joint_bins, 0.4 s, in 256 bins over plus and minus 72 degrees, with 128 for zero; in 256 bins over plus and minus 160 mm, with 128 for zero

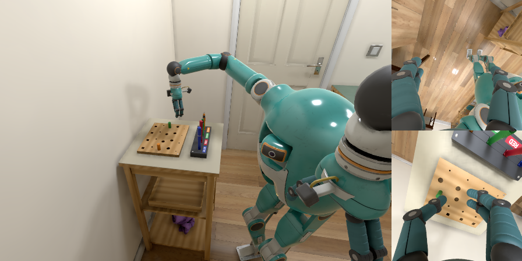R joints 60 101 -41 101 -77 89 104, 413 -470 996, 0 1 -100, -10 99 1, 38, tips 0 -28 146, 12 27 147, -12 27 147. L joints 28 127 15 106 -47 103 -60, 317 371 1202, 0 0 -100, 0 -100 0, 126, tips 0 75 145, 12 -74 147, -12 -74 147. Torso joints 456. Base. Camera 562 499 1525, -21 -81 -55, -97 26 -1

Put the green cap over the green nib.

128 115 120 101 119 124 108 77 128 128 128 128 128 128 128 128 128 128 128 128 128 128 128 128 255 128 128 128 128 128 128 128 128 128 128 128 128 128
